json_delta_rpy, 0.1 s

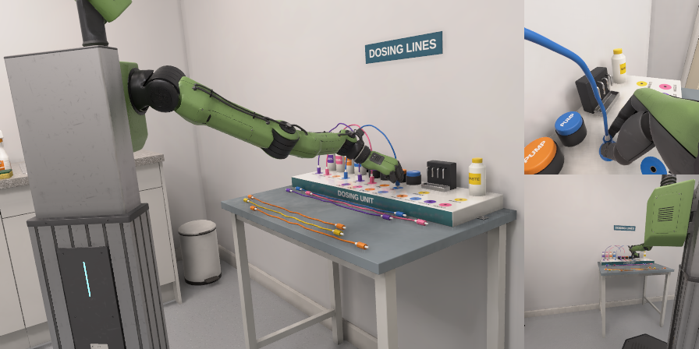R 421 -796 876, 48 -41 -78, -64 -77 1, 3, tips 15 34 124, 16 58 125, 7 45 63, -10 43 56. Base. Camera -1065 -602 1220, 97 17 -19, 15 -98 -9

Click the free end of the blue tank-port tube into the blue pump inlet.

{"arm": {"grip": 0.00, "thumb": {"thumb_x": 0.3, "thumb_y": 2.2, "thumb_z": -0.9}, "index": {"index_x": 1.0, "index_y": -1.0, "index_z": 0.0}}}
